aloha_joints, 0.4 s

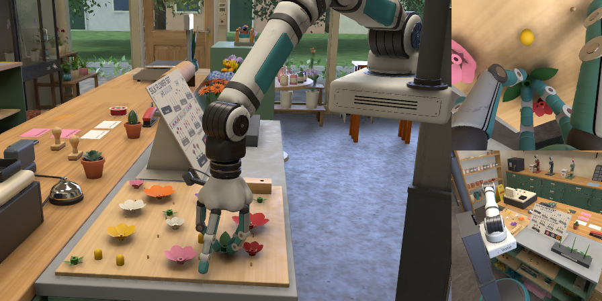R joints -76 64 70 0 46 -131, 220 637 23, 0 0 -100, -90 -44 0, 12, tips 0 -14 146, 102 -33 138, 8 11 146, -8 11 146, -101 -33 139. Torso joints 822. Base. Camera -220 1408 484, 47 -83 -29, -87 -50 1
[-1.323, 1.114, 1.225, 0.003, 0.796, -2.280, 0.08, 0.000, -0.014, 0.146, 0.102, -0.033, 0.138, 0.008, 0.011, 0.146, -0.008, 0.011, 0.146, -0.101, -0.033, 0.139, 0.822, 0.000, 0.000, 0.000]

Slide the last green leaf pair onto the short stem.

[-1.315, 1.019, 1.290, 0.003, 0.827, -2.262, 0.00, 0.000, -0.011, 0.144, 0.099, -0.032, 0.140, 0.007, 0.009, 0.145, -0.006, 0.009, 0.145, -0.097, -0.032, 0.141, 0.822, 0.000, 0.000, 0.000]
